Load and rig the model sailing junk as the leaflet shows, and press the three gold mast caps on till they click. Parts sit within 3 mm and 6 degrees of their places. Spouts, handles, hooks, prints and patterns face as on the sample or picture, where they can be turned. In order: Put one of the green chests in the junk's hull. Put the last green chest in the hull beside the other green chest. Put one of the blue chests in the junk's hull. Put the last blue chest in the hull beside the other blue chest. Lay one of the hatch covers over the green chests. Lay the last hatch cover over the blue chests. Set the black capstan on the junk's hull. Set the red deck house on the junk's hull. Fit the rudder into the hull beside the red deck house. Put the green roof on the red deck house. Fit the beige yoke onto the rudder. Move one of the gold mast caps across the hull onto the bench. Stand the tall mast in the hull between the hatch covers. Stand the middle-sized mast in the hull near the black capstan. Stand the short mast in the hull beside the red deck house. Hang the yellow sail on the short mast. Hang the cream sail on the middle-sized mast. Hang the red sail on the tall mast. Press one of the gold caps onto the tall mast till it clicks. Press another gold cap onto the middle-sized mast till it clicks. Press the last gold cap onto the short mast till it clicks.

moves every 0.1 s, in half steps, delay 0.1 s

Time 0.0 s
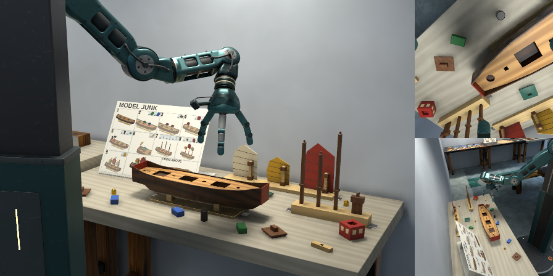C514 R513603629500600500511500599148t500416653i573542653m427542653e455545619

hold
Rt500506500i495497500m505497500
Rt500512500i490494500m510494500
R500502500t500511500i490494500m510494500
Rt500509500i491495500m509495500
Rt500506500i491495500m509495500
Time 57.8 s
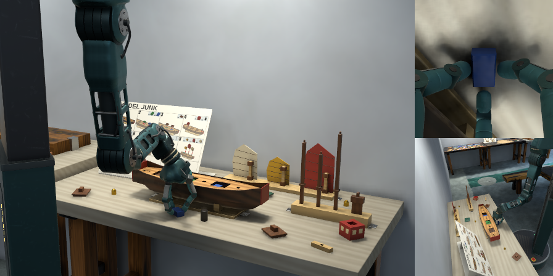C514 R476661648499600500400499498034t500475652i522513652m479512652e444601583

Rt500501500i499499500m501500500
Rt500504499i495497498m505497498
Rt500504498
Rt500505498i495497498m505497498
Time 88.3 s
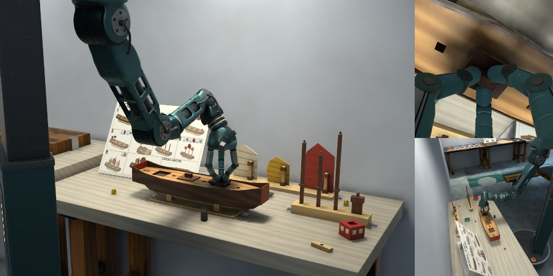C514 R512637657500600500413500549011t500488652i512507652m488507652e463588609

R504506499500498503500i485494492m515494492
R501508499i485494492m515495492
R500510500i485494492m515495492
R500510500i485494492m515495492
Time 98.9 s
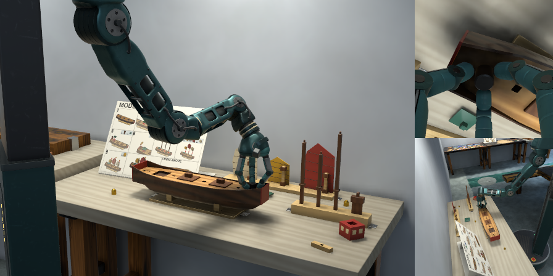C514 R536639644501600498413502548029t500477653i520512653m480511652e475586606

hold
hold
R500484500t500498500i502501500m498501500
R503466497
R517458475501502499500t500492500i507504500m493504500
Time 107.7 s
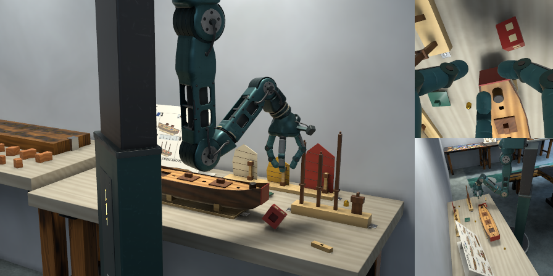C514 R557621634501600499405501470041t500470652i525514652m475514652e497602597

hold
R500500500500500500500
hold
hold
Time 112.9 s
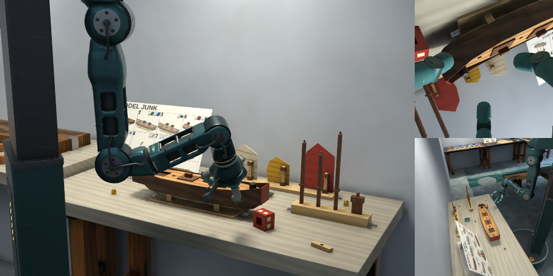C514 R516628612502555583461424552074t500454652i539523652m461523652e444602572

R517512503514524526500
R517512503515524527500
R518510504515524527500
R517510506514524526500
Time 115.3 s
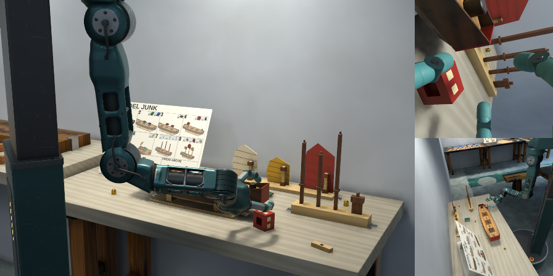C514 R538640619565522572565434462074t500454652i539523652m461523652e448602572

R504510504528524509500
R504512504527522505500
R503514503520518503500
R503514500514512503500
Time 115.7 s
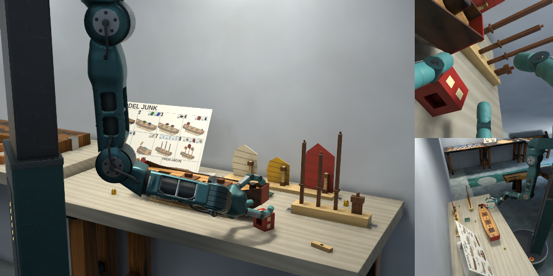C514 R540642620576512564559447439074t500454652i539523652m461523652e445602572

hold
hold
hold
hold
R501514501
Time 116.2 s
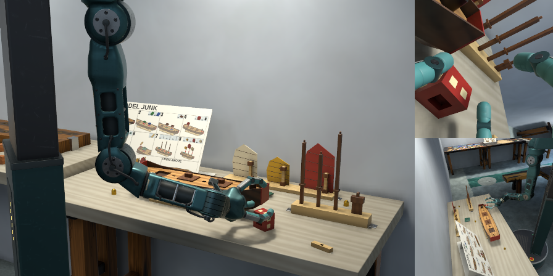C514 R540644619578510561558450435074t500454652i539523652m461523652e445602572

R503528500
R503540500
R504542499
R503536500
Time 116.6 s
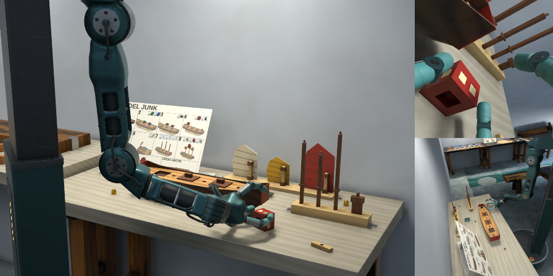C514 R540649619578510561558450435074t500454652i539523652m461523652e448602572

R500524500
R500512500
hold
hold
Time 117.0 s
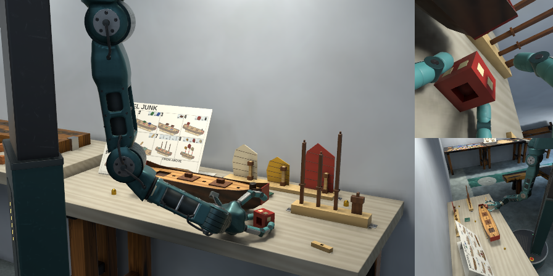C514 R541654619578510561558450435074t500454652i539523652m461523652e452601572

R500500500t500503500i498499500m502499500
Rt500508500i493496500m507496500
Rt500502500i499499500m501499500
Rt500504499i494497499m506496499
Rt500502500i499499500m502499500
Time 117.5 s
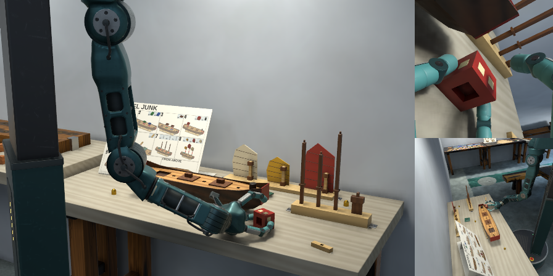C514 R541654619578511561558450435065t500459652i535520652m465520653e452601572

Rt500504500i496498500m504498500
Rt500504501i497498501m504498501
Rt500504500i496498500m503498500
Rt500502499m503498499
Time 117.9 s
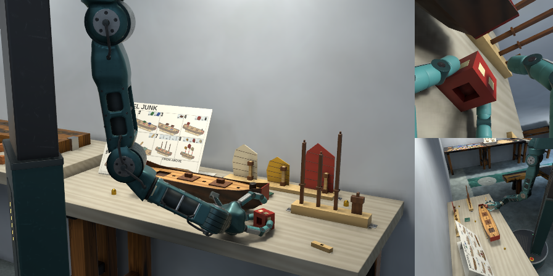C514 R541654619578511561558450435059t500462652i532519652m468519653e452601572

Rt500506498i494496498m508495497
Rt500509497i490494496m513493495
Rm512493496
Rt500511498i493496498m513493497
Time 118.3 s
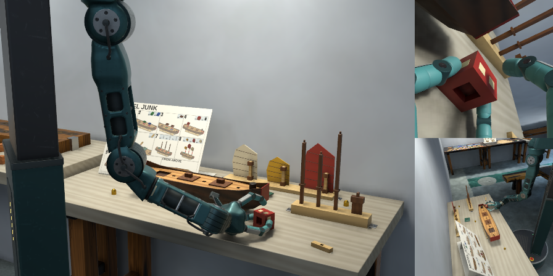C514 R541654619578511561558450435051t500463652i526515651m470518652e452601572

Rm512493497
hold
Rt500509498i501500501m511493497
Rt500506499i504502502m508495498
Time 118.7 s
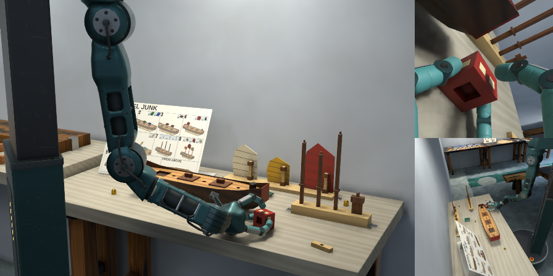C514 R541654619578511561558450435046t500464652i519511649m470518652e452601572

R500498500t500504499i507504503m505497499
R497490500497498497500t500503499i507504502m504498499
R494484500492496497500t500502499i506503501m503498499
R496484499482494496500m503498499
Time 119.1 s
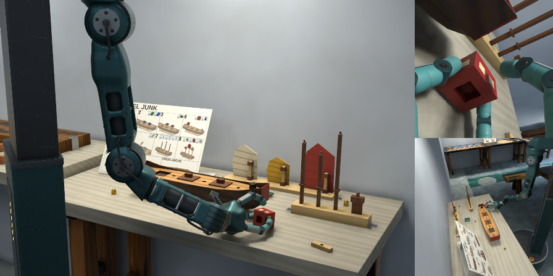C514 R541653619578511562558449436052t500463653i526515651m469518653e451601572

R496486499472492491500t500505499i499500500m506496499
R496488499466488488500t500509498i495497498m510494497
R494490500466486488500t500511497i491495497m513492496
R496490499466486488500i494496498m512493496
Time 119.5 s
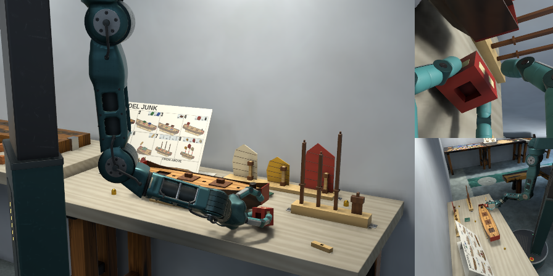C514 R539650619574519564558434453050t500464652i525514650m469518653e447602572

R493488498466484488500t500508498i498499500m510494497
R493488498466484488500t500506498i503501501m508495497
R493488501468482487500t500505499i505503502m506496498
R492488500468480487500t500504499i505503501m505497498
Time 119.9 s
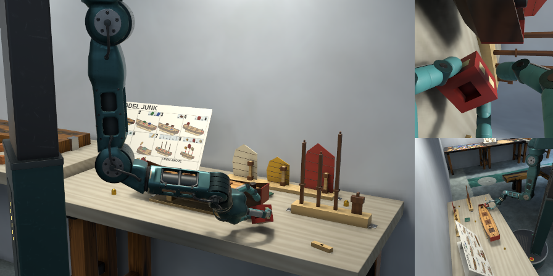C514 R538649619569529567556420477048t500464652i522513650m470518652e444602572

R492488500469480488500m505497499
R490488501470480487500t500506499i501500500m506496498
R490488501470478487500t500508498i497498499m509495497
R487488501470476487500t500509498i495497499m510494497
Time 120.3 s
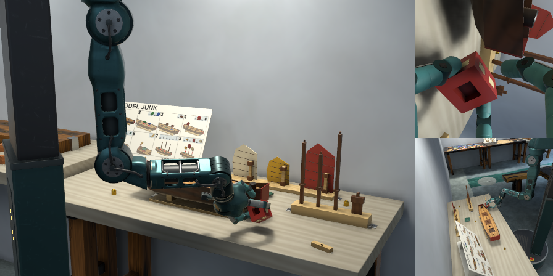C514 R536646619562538569549413504051t500464652i526515651m469518652e444602572

R487488501473476487500i496498499m510494497
R486488503473476487500t500508498i499499500m509494498
R484488504473474487500t500506498i502501500m508495498
R484486504475474486500t500505499i503502501m506496499
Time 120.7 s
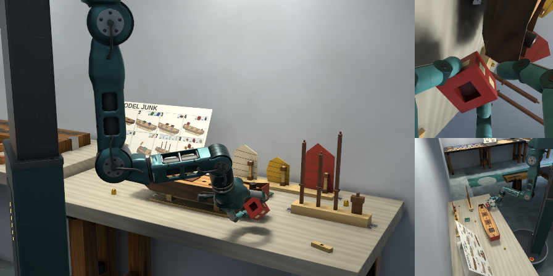C514 R533644619553547571538412529048t500464652i522513650m469518652e444602572

R484486504476472484500t500504499i504502501m505496498
R483488505478472486500
R482488507478472486500i501501500m506496498
R480488508478470486500t500506498i499499500m507495498
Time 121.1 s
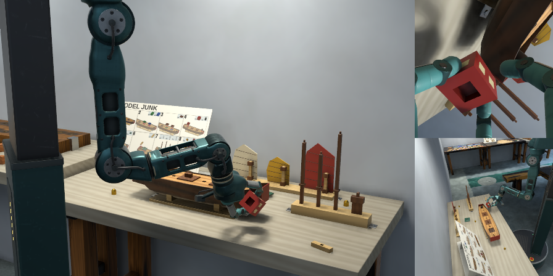C514 R529642621544554572521416550051t500463652i525515651m469518652e443602572

R477488508479470487500t500508498i497498499m509494498
R476486510480470486500t500509498m509494497
R474486511483468486500m509494497
R473488512483468486500t500508498m509494497
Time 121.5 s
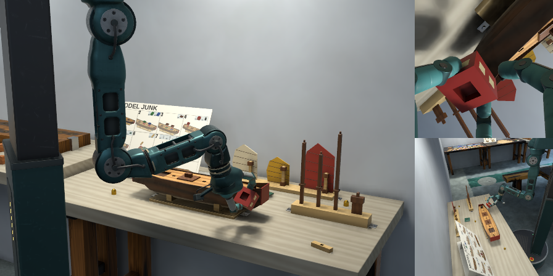C514 R524639622534561572500424565049t500464652i523513650m470518652e443602571

R474488514483468486500t500507498i501500500m508495498
R473488515483468486500t500506498m507495498
R471486517485466484500i502501501m506496499
R470488518486466486500t500505499m506496498
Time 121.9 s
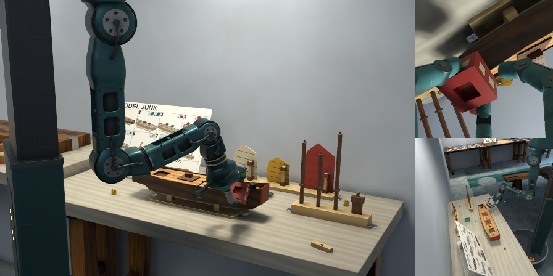C514 R518637625524566571476433571049t500464652i523513650m470518652e441602570

R467486521486466486500t500507499i500500501m507495498
R464488521486466486500i499500500m508494498
R463488522487466484500m507495498
R461488526489466486500t500506499i501500500m506495498
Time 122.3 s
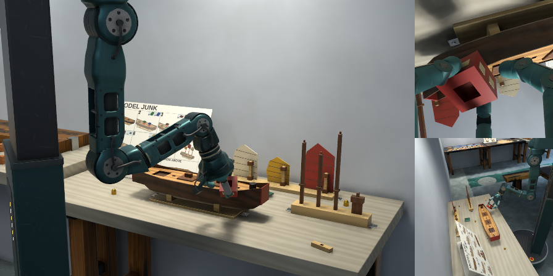C514 R511635629514572568452445568050t500464653i524514651m469518653e440601569

R460488531489466486500t500504499i502501501m505496499
R459488532489466486500t500503499i504502501m504497499
R456490535489466486500i504502501m503497499
R453490538489464486500t500503499m502498499
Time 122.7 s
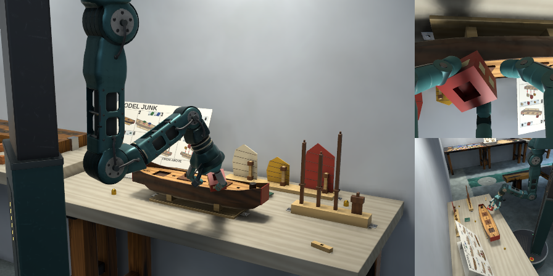C514 R502632636506576564431456558052t500463653i526515652m469518653e439601567

R451490542489464486500t500504499i501500500m504497499
R451490545489466486500t500506499i497499499m507495498
R448490547486466486500t500507498i495497498m509494497
R444492552486466486500m509494497
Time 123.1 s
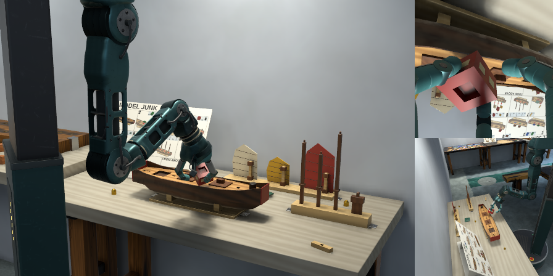C514 R491631644499582558415469542052t500464653i526515651m469518653e441601567

R443494556486468486500i498499499m507495497
R441494560483468486500i501500500m506495498
R440494564482468487500t500506499
R440498567479470487500m507495498
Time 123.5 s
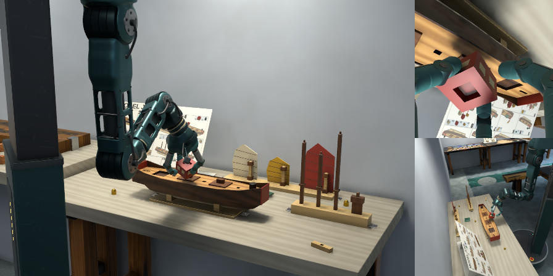C514 R479629656496588547404483523050t500464652i524514650m469518652e445602574

R438500568478472486500m507495498
R440502570475474486500
R441506571472478485500
R448510564470484487500m506495498
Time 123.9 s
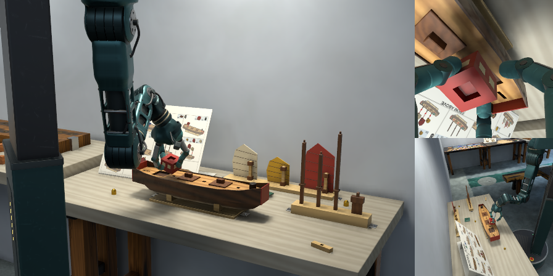C514 R467630670498595530400496506050t500464653i524514650m469518652e447600590

R455512555470488487500
R470512538478492488500m506495499
R483512522486498491500i501501501m506495499
R494510508494500497500m506495499
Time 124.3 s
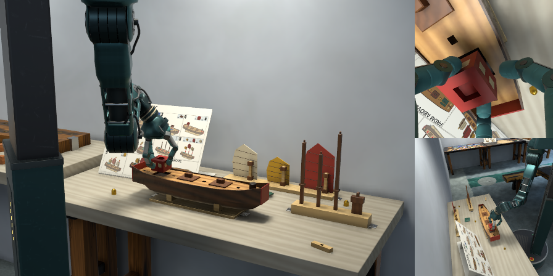C514 R459633679505599511400505498050t500464653i524514650m469518653e443594608

R499504501t500505498m506495498
Rt500504498i501501500m505496498
Rt500503499i502501500m504496498
R501500501499500501500t500505499i501500500m505496498
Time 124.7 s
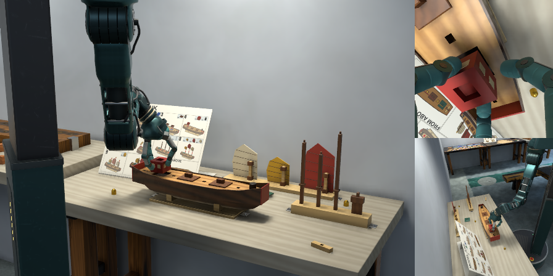C514 R458634680506599510400506498051t500463652i526515651m469518653e442593610

R503502503496500504500t500508498i497498499m509494497
R506506503494500506500t500510498i493496498m511492497
R506508503494500506500m512492497
R504510501i497498499m511492497
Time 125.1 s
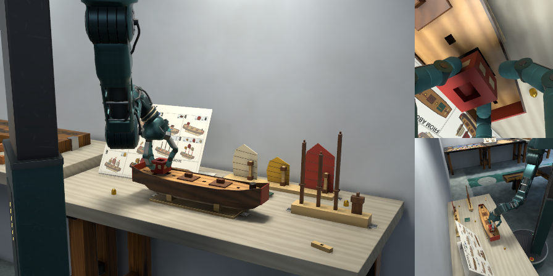C514 R459635680503600507400503498048t500464652i522513650m469518652e443592611

R501508501t500507498i501501500m509494497
R501510499t500505498i504503501m506495498
R500510500t500504499i506503502m504496499
R500510500t500503499i506503502m503497499
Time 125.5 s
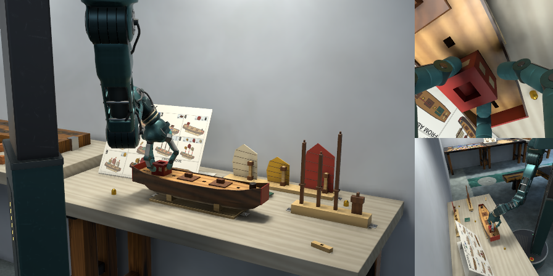C514 R459637680502600506400502498049t500464652i523513650m469518653e443592612

R500506500t500505499i502501501m505496498
Rt500506499i499499500m507495498
Rt500508498i496498499m508494497
Rm509494497
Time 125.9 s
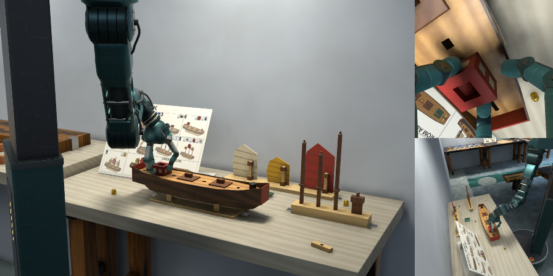C514 R459638681502600506400502498051t500464652i526515651m469518653e443592612

Rt500505499i498499499m506495498
Rt500502500i501501501m502498500
Rt500499500i503502501m499500500
Rt500499500i504502501m499501500
Rt500498500i504502500m498501500
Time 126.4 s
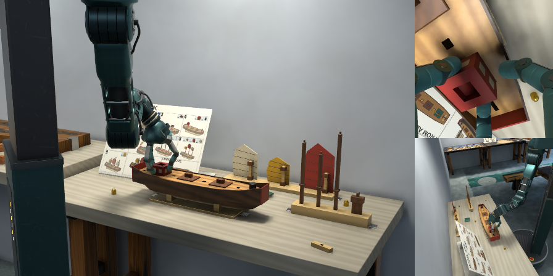C514 R459638681502600506400502498051t500463653i524514651m468518653e443592612

Rt500497500i503502500m498501500
Rt500494500i507504501m495503500
Ri509505501
Rt500497500
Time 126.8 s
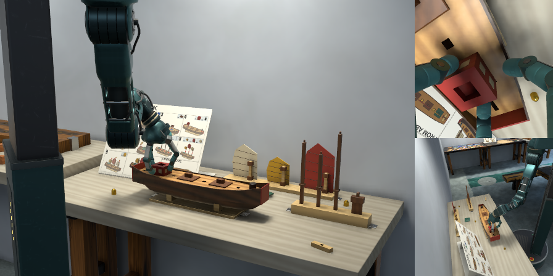C514 R459638681502600506400502498059t500459653i529517651m466520653e443592612

Ri505503501
Ri503502500
hold
hold
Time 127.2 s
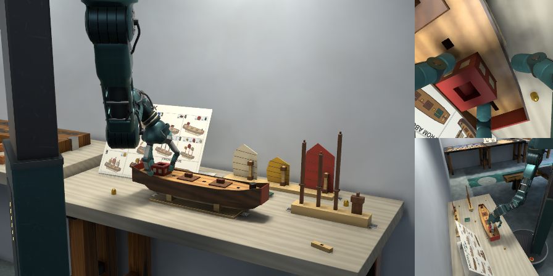C514 R459638681502600506400502498070t500456653i537521652m463522653e443592612

R500488500t500498500i502501500m498501500
R500474497
R500466497
R499464499
R499466499
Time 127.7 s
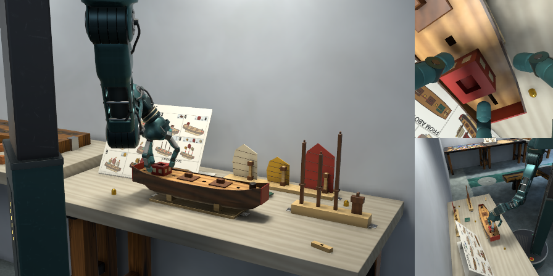C514 R459634680502600506400502498073t500455653i539522652m461522653e443592612

R499472499
R499484499
R500494500
hold
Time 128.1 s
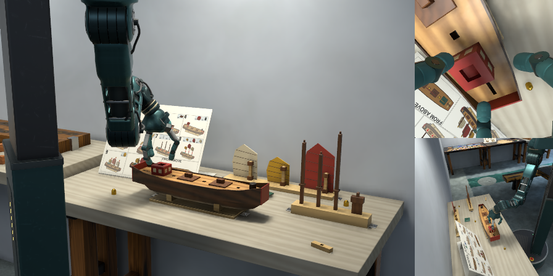C514 R459628680502600506400502498074t500455653i539522652m461522653e443591613

hold
hold
B501500500
B508500500
B520500500
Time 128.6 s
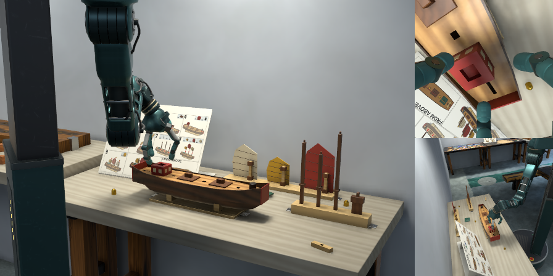C514 R459628680502600506400502498074t500455653i539522652m461522653e443591613

B534500500
B547500501
R508504503499500501500 B556500501
B562500501
